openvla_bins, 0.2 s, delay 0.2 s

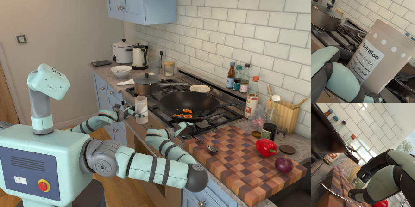R 166 141 1144, 70 43 58, 56 -82 -7, 23, tips 13 21 105, 18 57 105, 3 57 105. L -66 51 1259, 98 19 1, -7 43 -90, 53, tips 13 -7 104, 18 -71 105, 3 -73 105. Camera 721, -3 -90 -44

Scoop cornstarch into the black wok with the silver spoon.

132 135 140 132 132 120 74 128 128 128 128 128 128 128 128 128 128 128 128 128 128 128 119 128 128 128 128 128 128 128 128 128
